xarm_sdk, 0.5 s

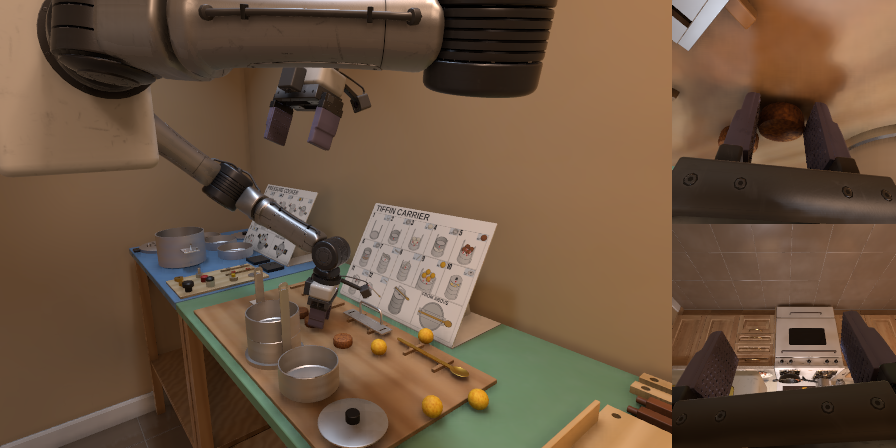R 277 -196 1332, -36 0 -93, 18 -98 -7, 94. L 454 50 892, -14 16 -98, -75 -66 -1, 42. Base. Camera -31 -741 1331, 55 81 -21, 82 -57 -3
right.set_servo_cartesian([276.8, -195.8, 1332.4, -175.7, 20.6, 12.0])
right.set_gripper_position(850)
left.set_servo_cartesian([453.7, 49.8, 891.6, -179.7, 12.3, -48.9])
left.set_gripper_position(379)
base.move(0.0, 0.0, 0.0)

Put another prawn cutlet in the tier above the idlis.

right.set_servo_cartesian([277.0, -195.8, 1332.6, -175.7, 20.6, 12.0])
left.set_servo_cartesian([451.9, 47.5, 958.8, -179.7, 12.3, -48.8])
left.set_gripper_position(369)
base.move(0.0, -0.1, 0.0)
